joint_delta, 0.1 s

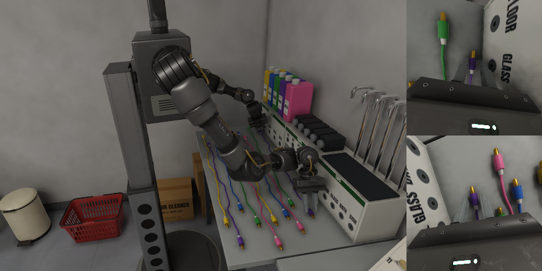R joints 28 12 -40 63 52 -98 75, 531 -333 26, -6 -42 -91, -99 13 0, 26. L joints 44 30 -62 64 -43 -58 166, 619 357 28, 37 33 -87, 92 -26 30, 30. Torso joints 928. Base. Camera 16 -959 745, 15 87 -46, 98 -20 -6

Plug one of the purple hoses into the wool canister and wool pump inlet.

R497486519477491525498474 L487492512486531500464470
